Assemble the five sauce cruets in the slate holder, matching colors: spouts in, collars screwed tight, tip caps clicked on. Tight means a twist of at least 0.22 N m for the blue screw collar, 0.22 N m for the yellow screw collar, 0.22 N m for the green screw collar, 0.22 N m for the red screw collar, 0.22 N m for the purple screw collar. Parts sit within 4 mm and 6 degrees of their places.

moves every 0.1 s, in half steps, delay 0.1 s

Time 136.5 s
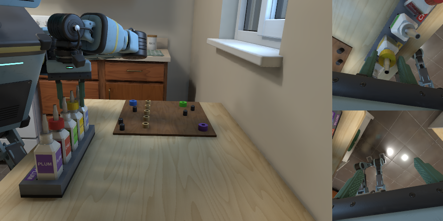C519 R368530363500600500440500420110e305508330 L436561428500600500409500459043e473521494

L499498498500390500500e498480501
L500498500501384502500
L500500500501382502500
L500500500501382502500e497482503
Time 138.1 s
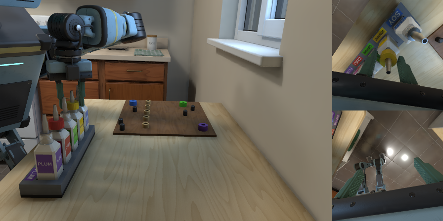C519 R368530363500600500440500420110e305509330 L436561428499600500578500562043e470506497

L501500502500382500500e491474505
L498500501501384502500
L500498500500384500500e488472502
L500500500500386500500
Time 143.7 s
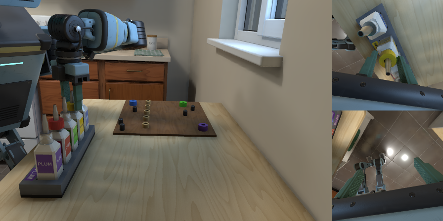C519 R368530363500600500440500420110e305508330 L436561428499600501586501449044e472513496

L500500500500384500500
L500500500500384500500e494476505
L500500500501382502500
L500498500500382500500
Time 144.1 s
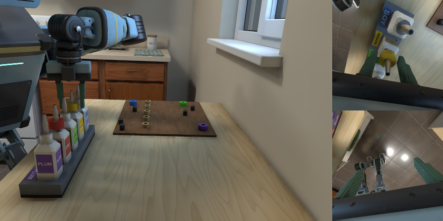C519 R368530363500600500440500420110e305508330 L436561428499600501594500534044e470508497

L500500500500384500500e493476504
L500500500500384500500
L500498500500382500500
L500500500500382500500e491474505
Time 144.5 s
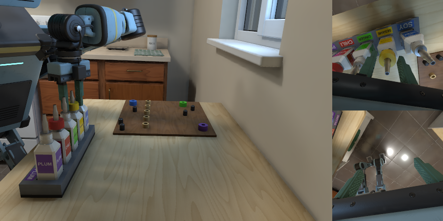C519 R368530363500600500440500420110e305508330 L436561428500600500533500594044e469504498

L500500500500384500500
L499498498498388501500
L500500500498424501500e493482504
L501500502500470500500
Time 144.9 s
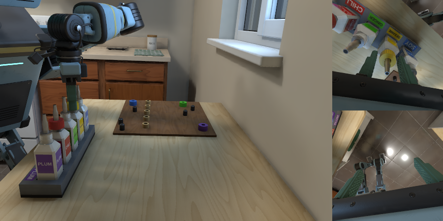C519 R368530363500600500440500420110e305508330 L436561428500600500459500591044e467499499

L500500500
hold
L502500499500500500475
hold
L500500500
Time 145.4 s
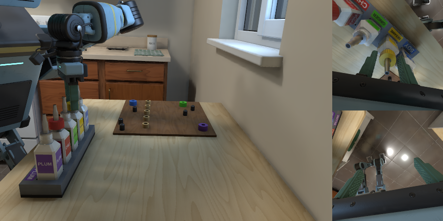C519 R368530363500600500440500420110e305508330 L436561428500600500447500585044e467497499

hold
L500500500500504500500
L500500500500540500500
L500500500500584500500
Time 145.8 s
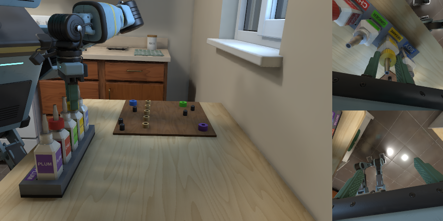C519 R368530363500600500440500420110e305508330 L436561428500600500448500586033e467497499

L500500500500610500500e510526497
L500500500500616500500
L500500500500616500500e507522496
L500502500500618500500
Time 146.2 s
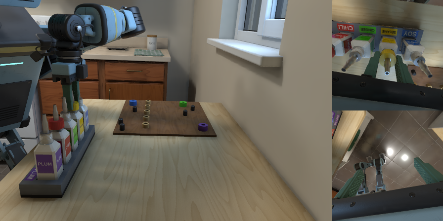C519 R368530363500600500440500420110e305508330 L436561428499600500519500598033e469503498

L499502498500618500500e506520495
L499502498500618500500
L499502498499618498500
L500502500497616500500e505520496
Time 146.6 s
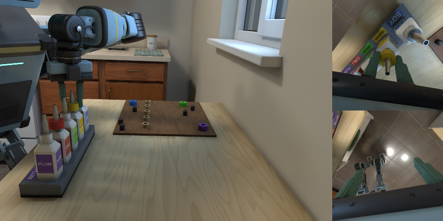C519 R368530363500600500440500420110e305508330 L436561428499600501588500547033e470507497

L500502500498616501500
L500502500500618500500
L499502498499618498500e502516493
L499502498499618498500
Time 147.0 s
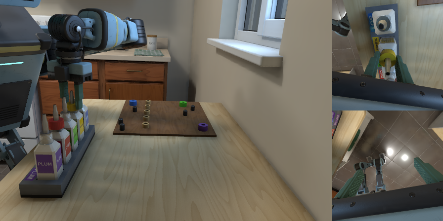C519 R368530363500600500440500420110e305508330 L436561428499600501593501462033e471512496

L499502498498618501500
L500502500498618501500e503520497
L500502500497618500500
L499502498497618500500e502516496
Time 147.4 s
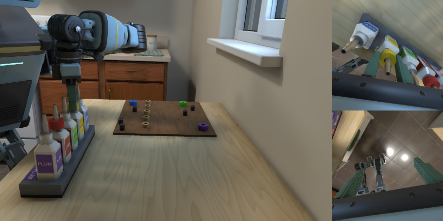C519 R368530363500600500440500420110e305509330 L436561428499600501529501404033e472516495

L499502498497618500500
L499502498497616500500e502514499
L500502500498616501500
L500502500498612501500
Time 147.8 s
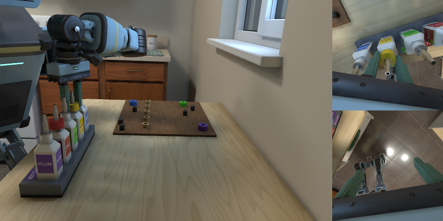C519 R368530363500600500440500420110e305508330 L436562428500600501445501417033e472520495

L499502498498578501500
L497502500498534501500
hold
hold
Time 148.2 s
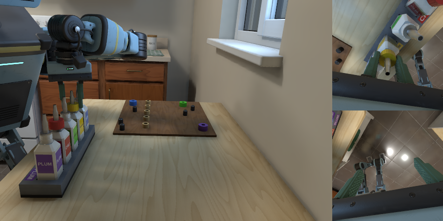C519 R368530363500600500440500420110e305508330 L436562428500600500409500458033e473523494

L500502500500544500500e499498498
L500502500500582500500
L499502498500560500500
L498502501500526500500
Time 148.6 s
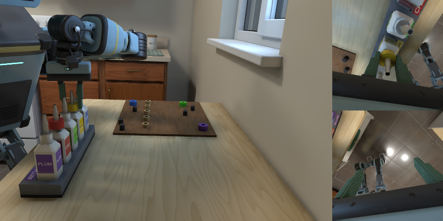C519 R368530363500600500440500420110e305508330 L437562428500600500401500486033e473523494

hold
hold
L498502501501502502511
hold
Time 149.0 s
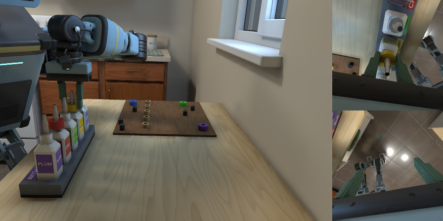C519 R368530363500600500440500420110e305508330 L436562428500600500400500496033e473523494

hold
hold
hold
hold
L500476500
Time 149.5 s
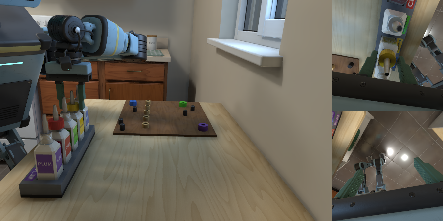C519 R368530363500600500440500420110e305508330 L436562428500600500400500497044e473524494

L501448502500498500500e496462498
L502414506500486500500e490428510
L505398519500470500500e484406528
L515422555500454500500e489422569
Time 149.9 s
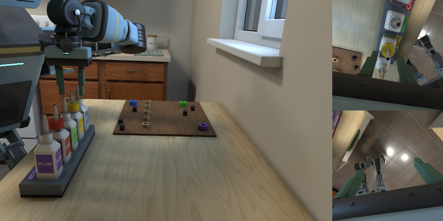C519 R368530363500600500440500420110e305509330 L437552429500600500400500493044e472516495

L525468591500442500508e500468604
L533512610500438500500e504506621
L534538617501438502500e499528631
L533548615501440502500e489538631
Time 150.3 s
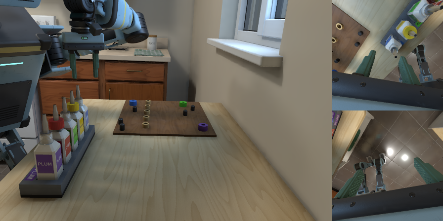C519 R368530363500600500440500420110e305508330 L442544449500600500414500449052e471507515

L533550615502438499500e477544633
L533552615502438499500e464550633
L534552617501438502500e447552631
L534550617501438502500
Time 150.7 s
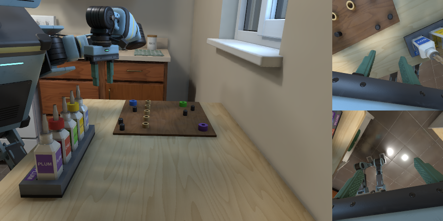C519 R368530363500600500440500420110e305508330 L450555474500600500446500416052e466516544

L531548617503440500500
L533548615502440499500
L533550615502438499500
L533550615503438500500
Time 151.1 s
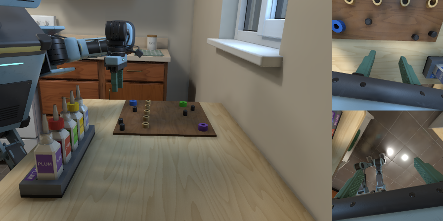C519 R368530363500600500440500420110e305509330 L457566499500600500490500400052e449528571

L533550615503440500500e393536568
Re502502499 L533550615502440499500e397532554
L532548608502442499500e408526539
L525542581502456499500
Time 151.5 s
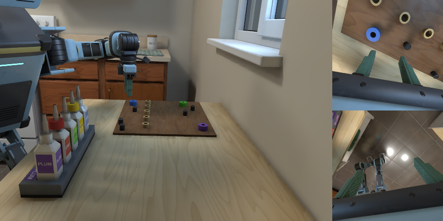C519 R368530363500600500440500420110e305509330 L464577524499600500536500407052e426536587

L515534553502472499500
L508518525502486499500
L504506507
hold
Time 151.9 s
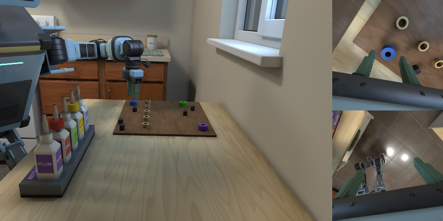C519 R368530363500600500440500420110e305509330 L466583534499600501553501415052e415538590

hold
L500510497
L500522497
L502532499
L500534500
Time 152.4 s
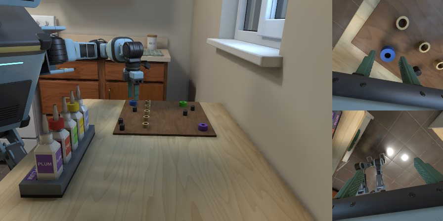C519 R368530363500600500440500420110e305509330 L466585534500600501553501415052e415538590

L500522500
L500508500
Le500506500
L500500500500500500467
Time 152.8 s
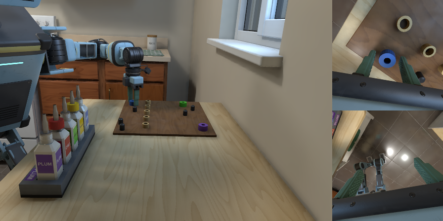C519 R368530363500600500440500420110e305509330 L467590534500600501553501415052e415537590

hold
hold
hold
hold
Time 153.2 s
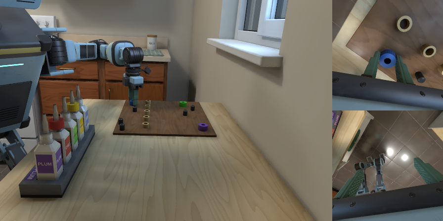C519 R368530363500600500440500420110e306509330 L467590534500600501553501415033e415538590

hold
L497480490500486500500
L492460478500470500500
L484454456500450500500
L478456435500432500500e550494482
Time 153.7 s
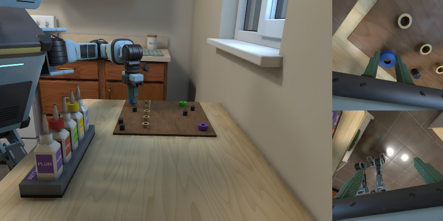C519 R368530363500600500440500420110e306509330 L466586532500600501562501421033e416538590

L475458425498426501500e561492476
L475458422498424501500e568486470
L473462424498424501500e573480463
L473464424500426503500
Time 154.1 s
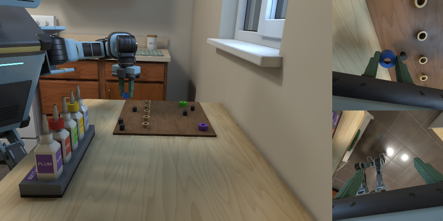C519 R368530363500600500440500420110e305509330 L460576516500600501593500463033e429535585

L473464424500426503500
L473462424500424500500
L473462424500424500500
L474462421498422501500
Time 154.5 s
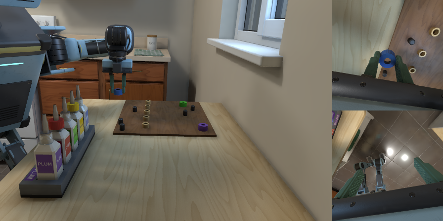C519 R368530363500600500440500420110e305509330 L455568500500600501598500519033e446530574

L474462421498422501500e563460425
L472460419498420501500e558454419
L471458418500418500500e551446411
L471458415500416500500e542438406
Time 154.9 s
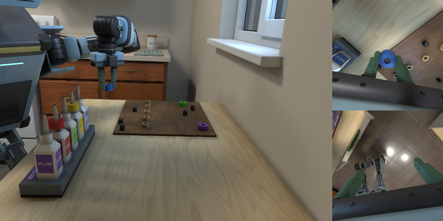C519 R368530363500600500440500420110e305509330 L450561485499600501577500564033e460521557

L472456412500412500500e532436404
L469456409498410501500e522438401
L467456406498408501500e511434400
L466454401498404501500e499430398
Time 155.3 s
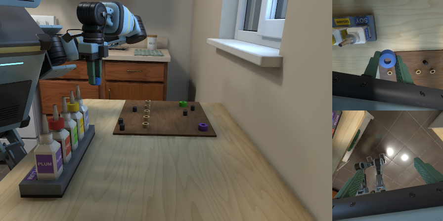C519 R368530363500600500440500420110e305509330 L442550464499600501515499599033e467507535

L470472416500418500500e497452412
L480500441500440500500e500482438
L490512469497466500500
L497508490497486500500
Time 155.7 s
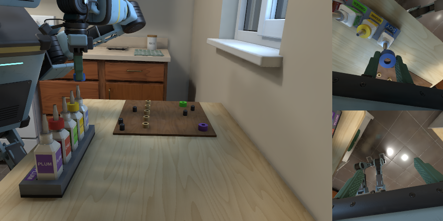C519 R367530362500600500440500420110e305509330 L436544446499600501457499590033e467497516

L499502498
hold
hold
L500508500
